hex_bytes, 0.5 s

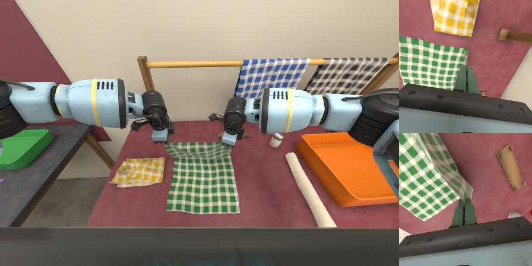R 129 455 386, 5 98 18, 35 -18 92, 2. L -140 433 383, 0 98 17, 0 -17 98, 2. Base. Head 0 45. Camera 1430, 0 70 71, 100 0 0

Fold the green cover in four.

6FB5BF9727038A16AAF9A7D057E9966D1802801FFF800800800800800
